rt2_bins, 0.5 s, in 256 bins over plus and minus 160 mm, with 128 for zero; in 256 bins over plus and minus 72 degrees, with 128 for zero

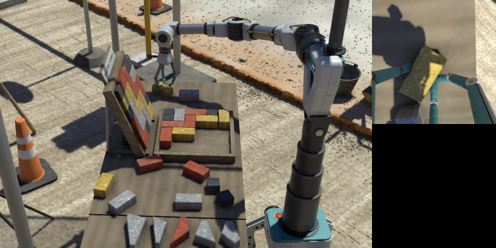R 636 -538 878, 0 0 -100, -67 -74 0, 31, tips 0 -55 200, 5 2 198, -5 2 198. Base. Camera 646 1798 2288, -4 -82 -58, -100 5 0

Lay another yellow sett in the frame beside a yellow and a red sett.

0 120 152 189 128 127 145 211 128 128 128 128 128 128 128 128 128 128 128 128
